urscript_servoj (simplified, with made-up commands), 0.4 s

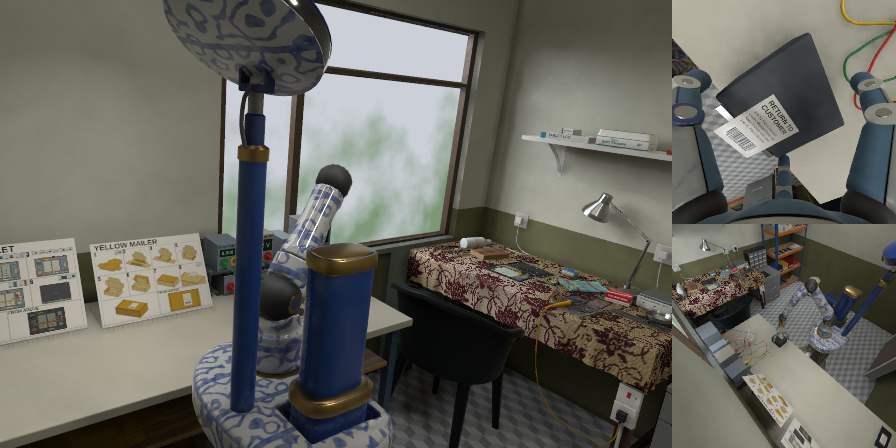R joints 72 36 31 119 -27 27 35, 368 -282 79, 13 2 -99, 53 -85 5, 142, tips 0 -89 142, 73 42 144, -73 42 145. Torso joints 527. Base. Camera -874 604 818, 75 -61 -26, -61 -79 9
servoj([1.2596, 0.6286, 0.5463, 2.0788, -0.4648, 0.4713, 0.6102])
rq_move(0)
set_thumb([0.000, -0.089, 0.142])
set_index([0.073, 0.042, 0.144])
set_middle([-0.073, 0.042, 0.145])
set_torso([0.527])
set_base([0.000, 0.000, 0.0000])

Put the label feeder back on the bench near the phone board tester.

servoj([1.1940, 0.6951, 0.4840, 2.0554, -0.5039, 0.4189, 0.6482])
set_thumb([0.000, -0.084, 0.145])
set_index([0.068, 0.039, 0.146])
set_middle([-0.070, 0.041, 0.146])
set_torso([0.528])
set_base([0.000, 0.000, -0.0003])
